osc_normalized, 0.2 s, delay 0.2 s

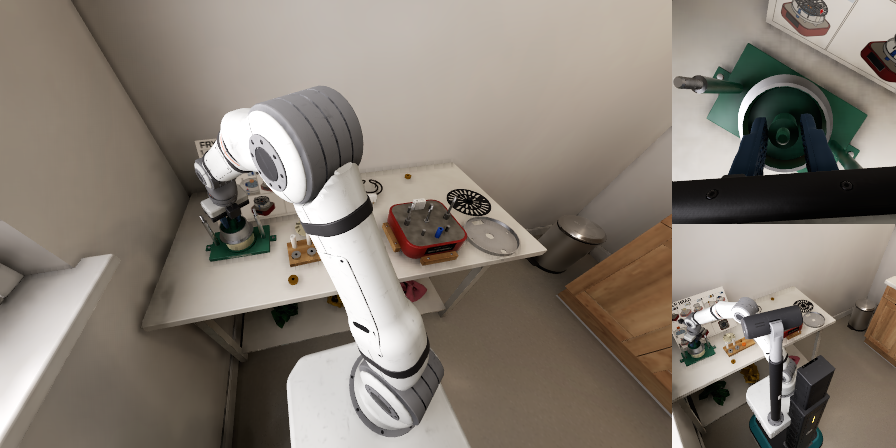R 559 328 112, 26 17 -95, 55 -83 0, 29. Base. Head -14 46. Camera 2 131 608, 68 -17 -72, -24 -97 0

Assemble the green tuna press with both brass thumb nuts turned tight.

[0.000, 0.000, 0.038, 0.000, 0.000, 0.000, 0.31, 0.000, 0.000, 0.000, 0.000, 0.000]
